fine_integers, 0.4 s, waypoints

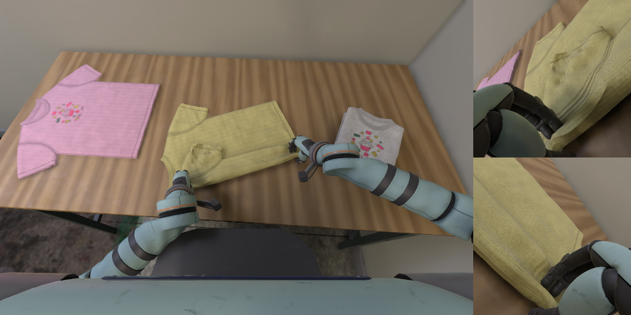R 418 -186 19, 10 4 -99, 94 31 10, 24, tips 12 21 105, 18 57 105, 4 57 105. L 311 141 18, 10 3 -99, -94 -32 -11, 24, tips 13 -21 104, 17 -58 105, 4 -58 105. Base. Head 0 58. Camera 95 -1 609, 47 0 -88, 0 -100 0
41831,-18603,1874,18061,24969,1321,2355,1218,2123,10454,1792,5732,10531,357,5745,10532,31075,14092,1765,-24834,17757,-978,2376,1267,-2124,10445,1737,-5755,10530,365,-5765,10543,0,0,0,-3,10106

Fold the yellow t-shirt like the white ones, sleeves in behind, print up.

42145,-18558,5903,18060,24971,1318,3043,1231,1750,10450,1792,6087,10530,361,6018,10532,31467,14155,5884,-24834,17764,-971,3007,1276,-1779,10439,1754,-6107,10529,367,-6048,10544,0,0,0,-5,10106
